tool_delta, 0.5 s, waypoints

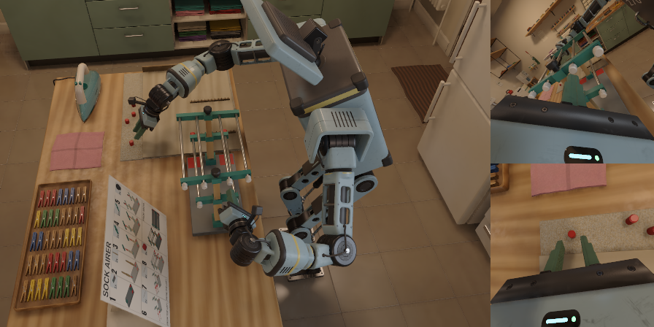R -417 1327 1303, -55 82 -15, -26 0 96, 32. L -25 1117 843, -22 7 97, 64 76 9, 0. Base. Camera 1384, 1 76 65, 100 -2 0

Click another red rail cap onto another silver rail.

R499499545500501499500 L500500500 B500500500
